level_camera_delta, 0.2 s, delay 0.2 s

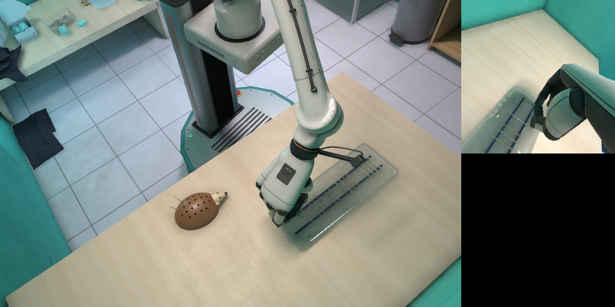R 58 902 401, 9 100 3, -72 9 -69, 0, tips 24 58 154, 27 74 156, 9 62 100, -14 58 89, -30 56 81. Base. Camera 954, -9 83 55, 99 11 0

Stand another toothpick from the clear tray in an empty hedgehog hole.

R435471505514487527501t501503499i500498499m500500500r500500500l500500500 B500500500
